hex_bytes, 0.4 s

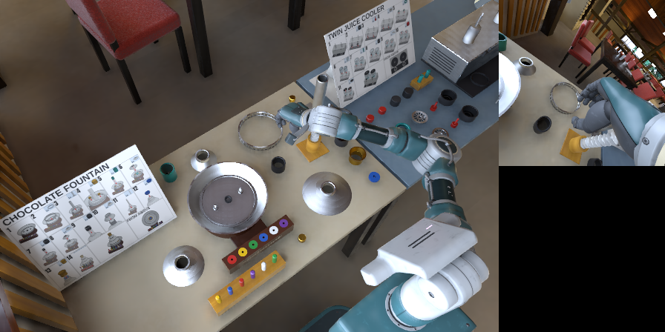R 86 1010 733, -10 98 14, -58 -18 80, 34, tips 15 21 124, 21 70 126, 4 70 125, -12 70 122, -27 75 109. Base. Camera 1222, -3 86 51, 100 3 0

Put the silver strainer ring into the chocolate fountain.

7DC9CAC8067E7F97F9E4980C8D37C180078F7DA8007BF7E78007F98007FD7C47FF800800800
